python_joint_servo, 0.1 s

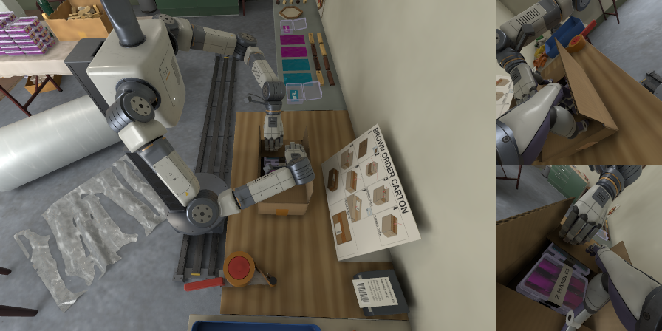R joints 36 34 -30 83 86 -83 -66, 542 -176 915, 0 14 -99, 3 99 14, 96, tips 15 -37 105, 21 130 107, 4 130 108, -13 131 104, -31 125 83. L joints 65 22 -83 95 82 -56 -25, 465 -64 925, 0 1 -100, 3 100 1, 21, tips 16 -29 124, 21 -66 125, 4 -65 126, -13 -65 122, -27 -67 110. Torso joints 761. Base. Camera 428 -713 1719, -5 56 -82, 100 2 -5
right.servo_j([0.633, 0.594, -0.525, 1.453, 1.502, -1.450, -1.145])
right.gripper.move(0.096)
right.move_thumb(0.015, -0.037, 0.105)
right.move_index(0.021, 0.130, 0.107)
right.move_middle(0.004, 0.130, 0.108)
right.move_ring(-0.013, 0.131, 0.104)
right.move_little(-0.031, 0.125, 0.083)
left.servo_j([1.143, 0.386, -1.441, 1.655, 1.431, -0.978, -0.434])
left.gripper.move(0.021)
left.move_thumb(0.016, -0.029, 0.124)
left.move_index(0.021, -0.066, 0.125)
left.move_middle(0.004, -0.065, 0.126)
left.move_ring(-0.013, -0.065, 0.122)
left.move_little(-0.027, -0.067, 0.110)
torso.move(0.761)
base.move(0.000, 0.000, 0.000)

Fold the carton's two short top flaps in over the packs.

right.servo_j([0.670, 0.580, -0.603, 1.462, 1.387, -1.458, -1.083])
right.move_thumb(0.015, -0.035, 0.107)
right.move_index(0.021, 0.129, 0.107)
right.move_ring(-0.012, 0.131, 0.104)
right.move_little(-0.031, 0.126, 0.083)
left.servo_j([1.134, 0.387, -1.441, 1.647, 1.436, -0.972, -0.448])
left.gripper.move(0.020)
left.move_thumb(0.015, -0.029, 0.125)
left.move_index(0.020, -0.065, 0.126)
left.move_middle(0.004, -0.065, 0.125)
left.move_little(-0.027, -0.067, 0.109)
base.move(0.000, 0.000, -0.001)
